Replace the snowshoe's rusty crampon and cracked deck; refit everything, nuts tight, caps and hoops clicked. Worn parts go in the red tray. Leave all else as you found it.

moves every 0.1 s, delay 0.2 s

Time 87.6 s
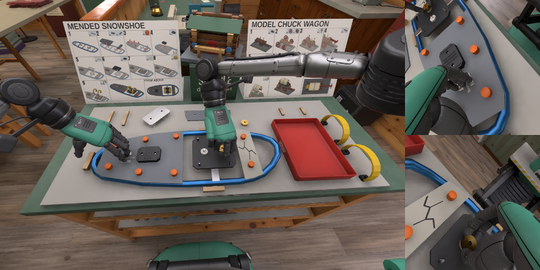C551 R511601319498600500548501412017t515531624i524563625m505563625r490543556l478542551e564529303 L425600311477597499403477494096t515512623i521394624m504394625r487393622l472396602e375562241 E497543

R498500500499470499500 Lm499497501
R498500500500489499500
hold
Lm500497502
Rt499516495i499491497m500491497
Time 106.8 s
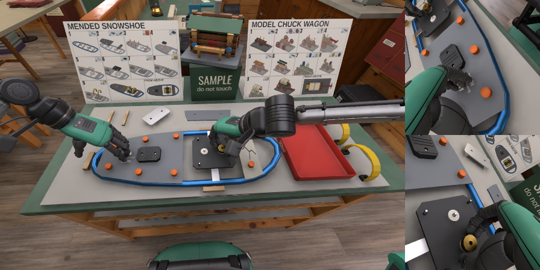C551 R511600319500600499447500585032t515523624i524570625m506570626r490540566l479539560e604530282 L425600311477597499403477494096t515512623i521394624m504394625r487393622l472396602e374562242 E497543

R498500501500557498500e450504538
R499500501500557498500e447503534
R499500501500556498500e447501528
R499501500500556498500e449489522
R499500500499556498500e449474517
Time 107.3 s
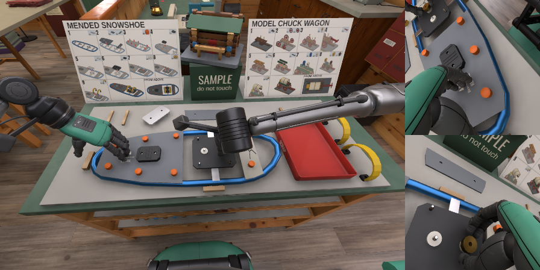C551 R511600319498600500543501590032t515523624i524570625m506570626r490540566l479539560e582533298 L425600311477597499403477494096t515512623i521394624m504394625r487393622l472396602e375562241 E497543

R500498501499557498500e451467511
R500499501499549498500e463471505
R499498501500528499500
R499499500499510500500
hold
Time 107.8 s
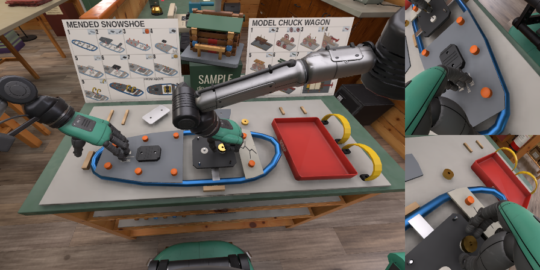C551 R511600319500600501598500521032t515523624i524570625m506570626r490540566l479539560e563521302 L425600311477597499403477494096t515512623i521394624m504393625r487393622l472396602e375562241 E497543

hold
R500500501500499499500t500505500i500496500m500495500e498493499
Rm500494500e496491499 Lm499497500
R500500501500498500500t500505500i500496500m500494500e495491499
R500501501499495500500t500504500i500496500m500494500e499490498
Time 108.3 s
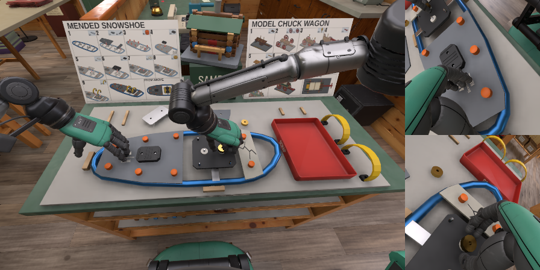C551 R511601319500600500598500519027t515526624i524568625m506568626r490540566l479539560e561520302 L425600311477597499403477494096t515512623i521394624m504393625r487393622l472396602e375563241 E497543

R500500502499479500500t500499500i500496500m500499499
R500500501500461500500i500495500
R500501500500451500500i500495500
R500500501500448500500t500506499i500499500m500498500
R499501501499446500500t501515496i499495497m500494498r500500498l500501498
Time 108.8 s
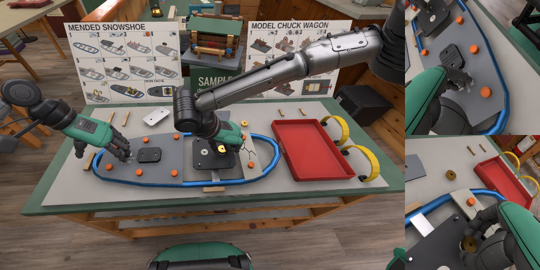C550 R511601319500600500584500554022t516526625i524563626m506564625r490540566l479539560e566515301 L425601312477597499403477494096t515512623i521394624m504393625r487393622l472396602e375563242 E497543

R499500501499446500500t501522493i498492496m500490496r500500497l501500497 Lm499497502
R500500501499446501500t500523492i498490496m500490495l501500497
R500500501500446501500i498491497m500490496r500500497l501501497e557509473
R500500501500446501500t499521493r500500497l501500497e560527469 Lm500498501e500503503
R501500501500450501500r500500497l500500498e554532468
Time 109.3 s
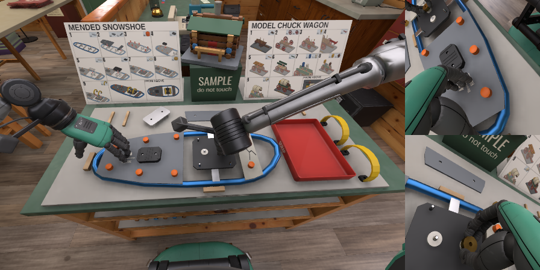C551 R511601319500600499505501600017t517530624i524561624m506563624r490540563l479539557e588513291 L425601312477597499403477494096t515512623i521394624m504393626r487393622l472396602e375563242 E497543

R501499502500468501500r500500497l500500498
R501500502500487501500
R500500503500498501500t498521493r500501497l500501498
hold
hold
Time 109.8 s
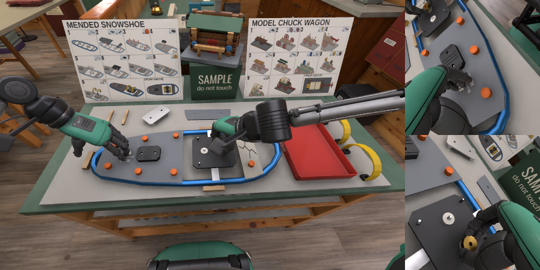C551 R511600318500600500450500586017t517530624i523561625m506563625r491540559l479540553e601520282 L425599311477597500403477494096t515512623i521394624m504393625r487393622l472396602e374562241 E497543

Rt498516495i499493498m500492497
R500500503500502500500t499505499i500498500m500497499
Rt500499500i500501500m500501500r500500501
R500501502499505500500t500499500i500501500
R501501502499522499500t500499500i500502500m500502500
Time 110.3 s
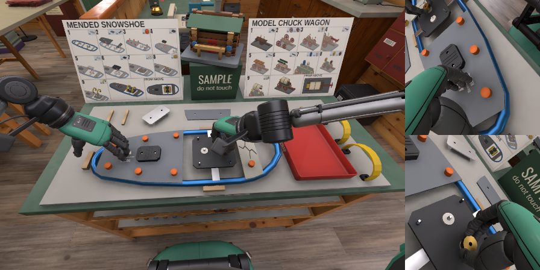C551 R511600319500600500451500587019t517529624i524561625m506563625r491541557l479540552e601520282 L425599311477597499403477494096t515512623i521394624m504393625r487393622l472396602e374562241 E497543

R500501501500540499500t500499500i500503500m500503500
R499500501501550499500t500497500i500504500m500504500e461504531
R499500501501553499500t500497500
R499500501500554499500e454506528
R499500501500554499500t499499500i500501500m500501500r500500502l500499502 Lm499498500
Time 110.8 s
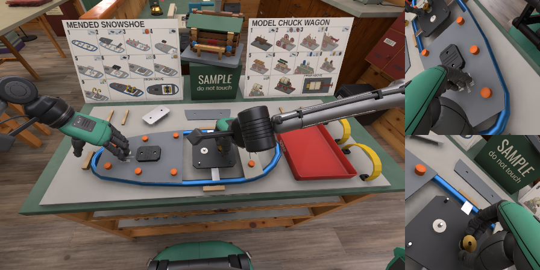C551 R511599319500600500505500600026t517525624i524566625m506567625r491541558l479540552e588522293 L425599311477597500403477494096t515512623i521394624m504394625r487393622l472396602e374562241 E497543

R498500501500554499500t498500500i500502500m500501500r500498503l500499504e458512519
R499502499500554499500t498500500m500501500r499499505l500499503e458503515
R499500501500554499500i500502500l500501504e459482509
R499499502500550499500r500501503l500500503e461472504
R499498502500533499500r500501503e475480501
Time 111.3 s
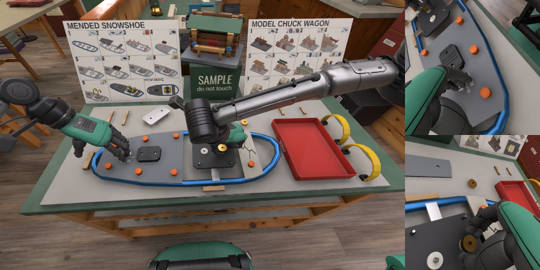C551 R511600318499600500584501554030t516524624i524569625m506569625r490539562l478539556e567523302 L425600311477597499403477494096t515512623i521394624m504394624r487393622l472396602e374562241 E497543

Rr500500502 Lm500498502
R500499501499503500500r500500502l501500501
hold
R499500501500500500500
Rt500503500i500498500m500498500l500500501
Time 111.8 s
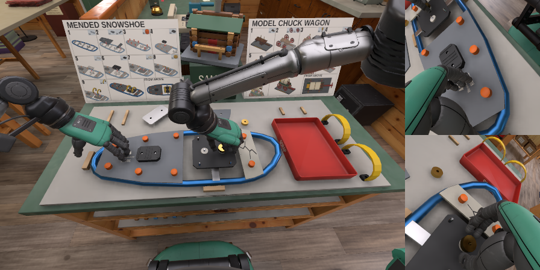C551 R511600319500600500598500518031t515524624i524570625m506569625r490540566l479539559e561518302 L425600311477597499403477494096t515512623i521394624m504394625r487393622l472396602e374562241 E497543

R499501501500499500500t500505500i500496500m500495500
R500501501t499505500
R500500501500499500500t499505500i500496500m500495500
R500500501500495500500t500504500i500496500m500501500 Lm499498501
R500500502500478500500t500499500i500496500e506492497
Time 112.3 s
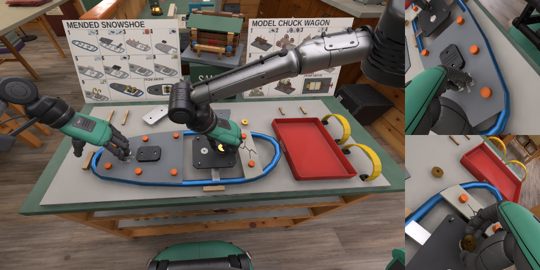C551 R511600319500600500598500519023t515528625i524566625m506566625r490540566l479539560e561518302 L425600311477597499403477494096t515512623i521394624m504394625r487393622l472396602e374562241 E497543

R500501502499459500500t500505499i500499500m500497499
R500501501499448500500t501514496i499496499m500492498r500501498l500500498e522482491
R500501500500445500500t501522493i499493497m500489496r500500497
R501500501500444500500t501524492i499492497m499489496r500500497l501500497e537484484
R501500501499443500500t500523492r500500497
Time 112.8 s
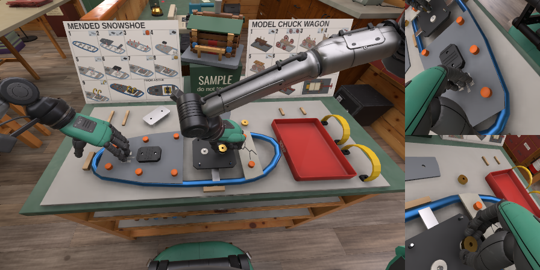C551 R511601319500600500571500570018t517530625i523562625m506564625r490540565l479539559e569513299 L425600311477597499403477494096t515512623i521394624m504393625r487393622l472396602e375562241 E497543

R501500501499443500500r500500497l501501498
R501501501499443501500t498523492r500500497l500500498e562522472
R501501502500443501500i499493498r500500497l500500498e562533468 Lm500499501
R502501502500445501500
R502501502500452501500t497523492r500501497l500501498
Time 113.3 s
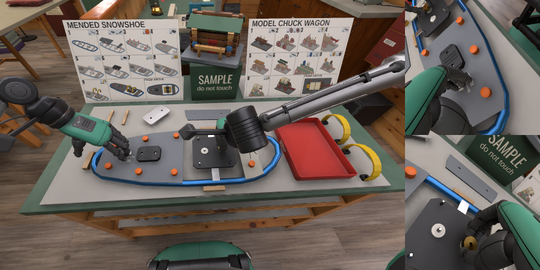C551 R511601319501600498479502598016t518531624i524561624m505563625r490540561l479540555e596517287 L425601312477597499403477494096t515512623i521394624m504393625r487393622l472396602e375562241 E497543

R501501503500459501500e512491485
R501501504500463501500
R501501504500467501500t496522492r499501498l500501498 Lm500499502
R500501505500471501500e501500500
R500501505500473501500e506519501
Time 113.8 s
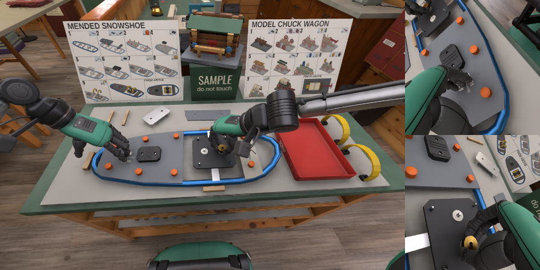C551 R511600318501600500416501554016t518531624i524562625m505563625r490541557l479541553e601512280 L425600312477597500403477494096t515512623i521394624m504393625r487393622l472396602e375562242 E497543

R500501505499472501500t495522492m501490496r500502499
R499501505499467501500
R499501504499460501500 Lm501498501
R498501504499454501500e486521518
R498501504499449501500e474515525
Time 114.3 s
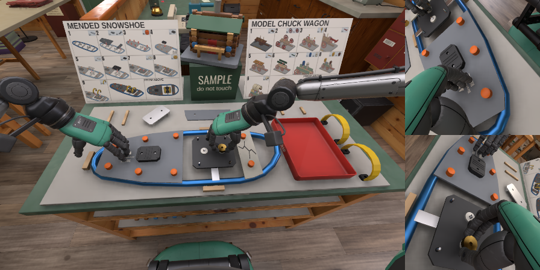C551 R511600318501600500400501504017t518531624i524562625m507563625r490543556l478542551e602524283 L425600311477597500403477494096t515512623i521394624m504394626r487393622l472396602e374562242 E497543

R497500504500445501500e465512529 Lm501498500
R497500503500444501500e460510529
R497500503499444500500 Lm500497500
R496500502499443500500e453504525
R496500502499443500500e453500521
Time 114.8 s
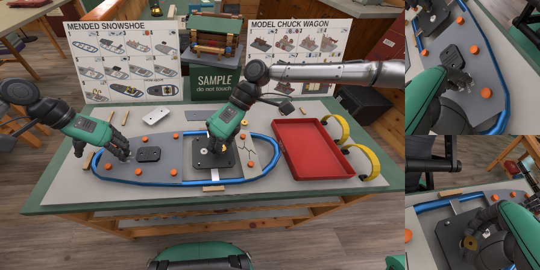C551 R511600319500600501437500422017t517531624i524562625m507564625r490543556l478541551e586530295 L424600311477597499403477494096t515512623i521394624m504394625r487393622l472396602e374562242 E497543

R496500501499443500500e456498516
R496500501500443499500e460497512
R496500500500443499500e466495508
R496500500500443500500e471493506
R497500500499443499500e478491503 Lm499497501
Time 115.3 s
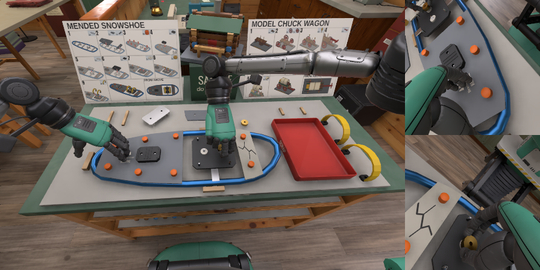C551 R512600319500600500532501405017t517531624i524562625m507564625r490543556l478541551e566528303 L425600311477597499403477494096t515512623i521394624m505394625r487393622l472396602e374562241 E497543

R497500499499452499500
R497500499499472499500
Rt496521492m499487495
hold
hold
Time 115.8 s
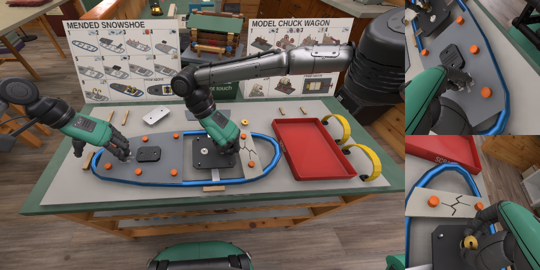C551 R511600319500600500588500452017t516532624i524562625m507565625r490543556l478541551e560526303 L425600311477597499403477494096t515512623i521394624m504394625r487393622l472396602e374562241 E497543

Rt498513496i499496499m499492497
R498500498500501500500t500502500i500499500m500498500 Lm499497502
R498500498500502500500t500499500i500501500m500501500
R498500499500505500500t500499500i500502500m500501500
R498500500500522500500t499499500i500502500m500502500e503504500
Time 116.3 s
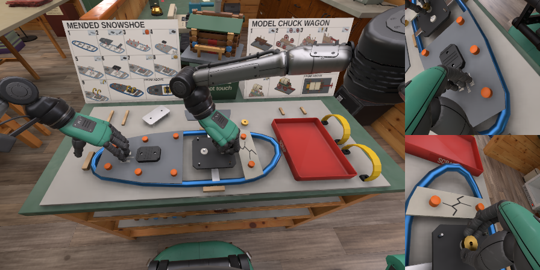C551 R511600319500600500587500451019t516530625i524563625m507566626r490543556l478541551e560526303 L425600311477597499403477494096t515512623i521394624m504394626r487393622l472396602e374562241 E497543

R498501500500541500500t499498500i500502500m500502500
R499501501500553500500t499494500i500505500m500505500r500498502l500499501e516508498 Lm499496500
R500501501499556501500i499506500r500499504l500499503
R500500501500556501500t500497499m500501499r500498507l501497504e530506494
R500501501500556500500i499501500l501499505e536503490
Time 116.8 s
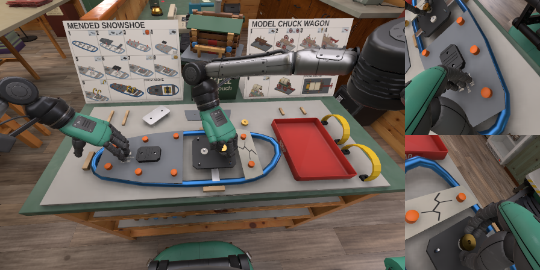C551 R511600319500600500536500407031t515524625i524569625m507571626r490542557l478541552e566529303 L425600311477597499403477494096t515512623i521394624m504393626r487393622l472396602e375562241 E497543

R500500501500556500500i500499500r500500504
R500500502500556501500r500500502l500500503e545499481
R501500501500556501500r500500502
R501500501500556501500l500500502e544494474
R500501501500556501500r500500502
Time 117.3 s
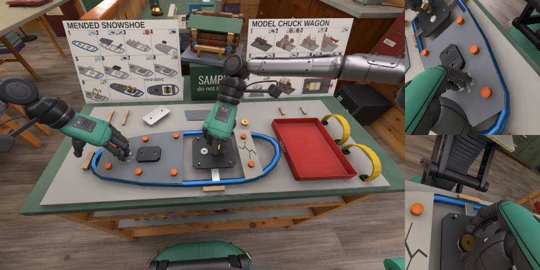C551 R511600319501600500442500419031t515524624i524570625m507570625r490541564l479539558e586530295 L425600311477597499403477494096t515512623i521394624m504393625r487393622l472396602e374562241 E497543

R500500501500556500500r500499501e535488472
R500501501501552500500
R500500501501548500500
R500500501501542501500e511476485
R500499500501536501500e504476489
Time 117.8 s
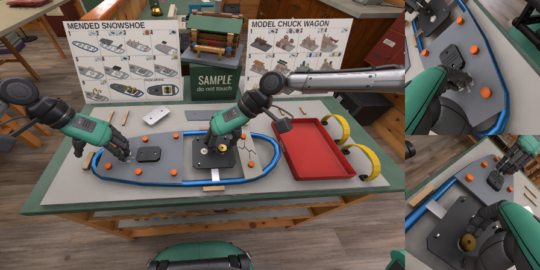C551 R511600319501600499400501500031t515524624i524570625m507570625r490540566l478539559e602524283 L425600311477597499403477494096t515512623i521394624m504394625r487393622l472396602e374562241 E497543

R499499500501532500500e503486493
R499501499500532500500e507507495
R498501500500535500500e509521497 Le501501502
R499501500500539499500e505531501
R499500501500543499500e499531507
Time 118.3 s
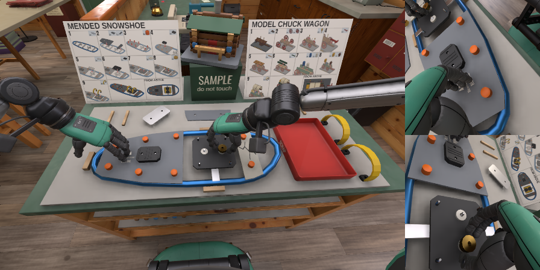C551 R511600319500600499418500558031t515524624i524570625m507570625r490540566l478539559e605521279 L425600311477597499403477494096t515512623i521394624m504393625r487393622l472396602e374562241 E497543

R500500502501549499500
R499501502501554499500
R498499502501556499500e461508535
R498500501500557499500e451505537
R499500501500557498500e448503534 Lm499497500
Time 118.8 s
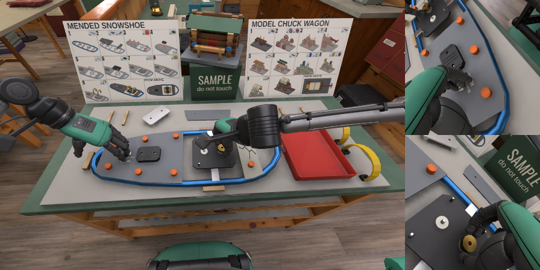C551 R511600319499600499492501600031t515524624i524570625m507570625r490540566l478539559e597532288 L425600311477597499403477494096t515512623i521394624m504394625r487393622l472396602e374562241 E497543

R500501501500557498500e448502528
R499500501500556498500e449489522
R499500500500556498500e449475517
R500499500499557498500e450468511
R500499500499550499500e460471505
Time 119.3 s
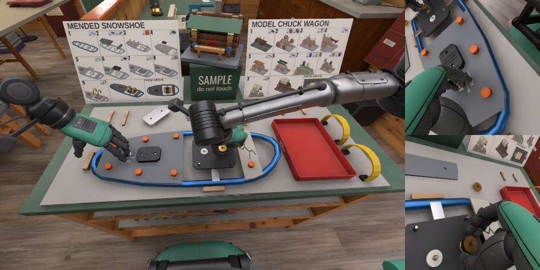C551 R511600319498600501579501561031t515524624i524570625m507570625r490540566l478539559e572528301 L425600311477597499403477494096t515512623i521394624m504393625r487393622l472396602e374562241 E497543

R499498501499530499500 Lm499497501
R499499501499511499500e490491500
Lm499498502
R500500501
Rt500502500i500496500m499497500
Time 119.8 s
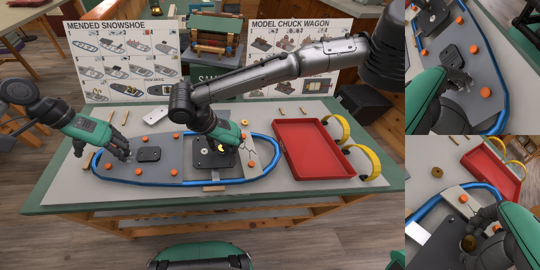C551 R511600319500600500598500518031t515524624i524570625m507570625r490540566l478539559e561520302 L425600311477597499403477494096t515512623i521394624m504394625r487393622l472396602e374562241 E497543

Rt500503500i500495500m499496500
R500501501500499500500i500495500m500496500e499494499
Rt500503500i500495500m500496500e497489498
R500500501500492500500i500495500m500496500 Lm499497501
R499499501499475500500t499503500i500495500m500496500e506487496
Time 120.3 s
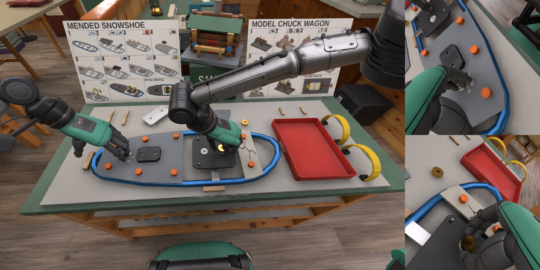C551 R511600319500600500598500519023t516527624i524564625m506565625r490540566l478539559e561518302 L425600311477597499403477494096t515512623i521394624m504394625r487393622l472396602e374562241 E497543

R500501501499457500500i500499500m500501500
R500500501500448500500t500505499i499497499m500498499
R500500501500446500500t501514496i498493497m500494497r500500498l501500498
R500500501500446500500t501522493i498489496m500489496r500500497
R500500501499445500500r500500497l501500497
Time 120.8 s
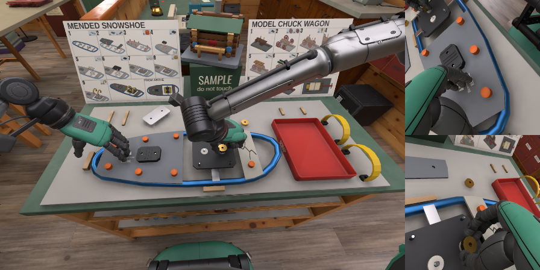C551 R511600319500600500562500578019t516528624i524561625m506563625r490540565l479539559e570512299 L425600311477597499403477494096t515512623i521394624m504393625r487393622l472396602e375562241 E497543

R500500501499445500500t500522493r500500497e554504477
R500501501499445501500r500500497l500500498e562519472
R501501501500445501500r500500497l500500498e562533468
R501501501500447501500r500500497l500500498
R501501502500452501500
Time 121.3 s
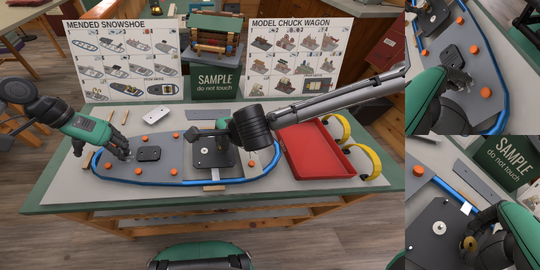C551 R510599318501600499470501595017t517529624i524560625m507562625r490540560l479539555e596516286 L425599311477597500403477494096t515512623i521394624m504394625r487393622l472396602e374561241 E497543

R501501502499457501500r500501498l500501498
R501501503499462501500
R501501504500467501500
R501501504500470501500m499490496r499501499l500501499e502505500
R500501504500470501500e506523501 Le502500501
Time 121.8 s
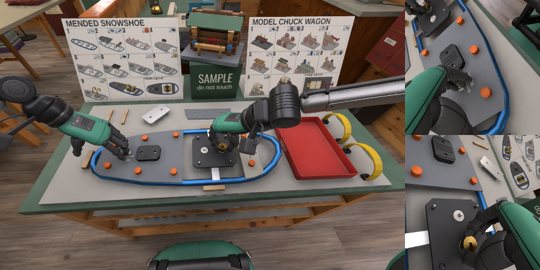C551 R511599318501600500413501549017t517529624i524561625m507563625r490541558l479540552e603514279 L425599311477597500403477494096t515512623i521394624m504393625r487393622l472396602e374561241 E497543

R500501504499467501500e507537503
R500501503499462501500t498521493r500501499l500501499e501540507
R499501503499457501500
R499501503499452501500
R499501503499447500500 Lm500497500
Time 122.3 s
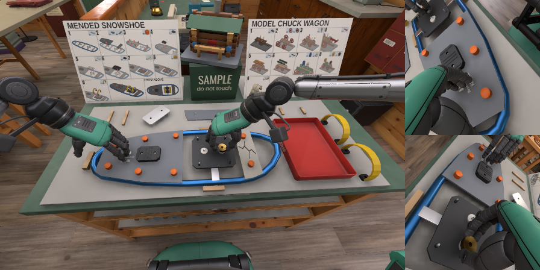C551 R511600319501600501401501489017t517529624i524560625m506562625r490542556l478542551e603530283 L425600311477597499403477494096t515512623i521394624m504394626r487393622l472396602e374562242 E497543

R498500503499445500500e462509530
R498500503498445500500
R497500503499445500500e455502527
R497500502499445500500 Lm500497501
R497500502499445500500e456494519
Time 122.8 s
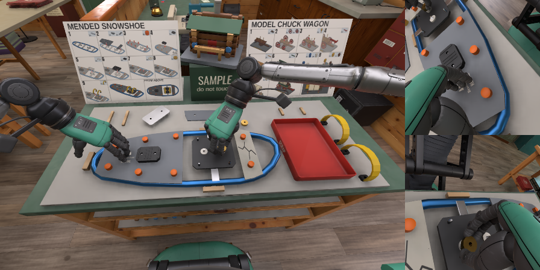C551 R511600319500600501452500412017t517529624i524561625m506562625r490542556l478542551e585534296 L424600311477597499403477494096t515512623i521394624m504394625r487393622l472396602e374562242 E497543

R497500502499445500500
R497499502500445499500e461492512 Lm500496501
R497500501500445499500
R497500501499445499500e474491505
R497499500499452499500
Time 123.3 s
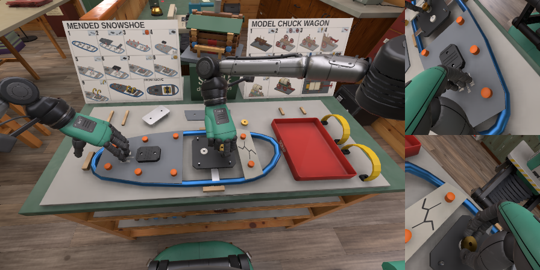C551 R512600319499600501545501411017t516530624i524561625m506563625r490542556l478542551e567531303 L425600311477597499403477494096t515512623i521394624m504394625r487393622l472396602e374562241 E497543

R497496500499471499500e488488501 Lm499496501
R497495500e494489500
R497496500500498500500
hold
hold
